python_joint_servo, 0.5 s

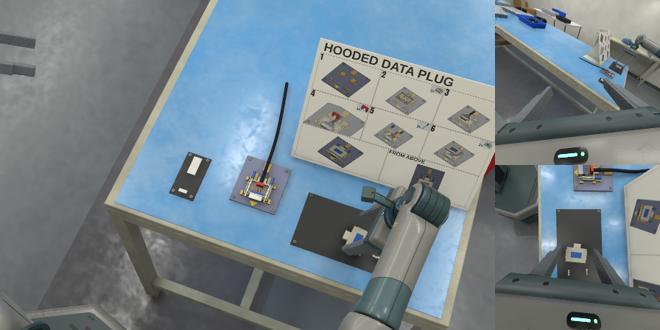R joints 71 48 -62 63 -87 95 -85, 694 -413 800, -5 35 -94, 99 15 0, 78. L joints 3 45 29 122 -86 76 -1, 533 377 937, 64 -67 -38, -52 -74 43, 128. Torso joints 587. Base. Camera 140 -539 2102, 36 28 -89, 62 -78 1
right.servo_j([1.240, 0.833, -1.077, 1.101, -1.521, 1.655, -1.488])
right.gripper.move(0.078)
left.servo_j([0.046, 0.783, 0.514, 2.134, -1.497, 1.328, -0.011])
left.gripper.move(0.128)
torso.move(0.587)
base.move(0.000, 0.000, 0.000)

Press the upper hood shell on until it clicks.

right.servo_j([1.236, 0.825, -1.089, 1.087, -1.540, 1.653, -1.532])
base.move(0.000, 0.000, 0.001)
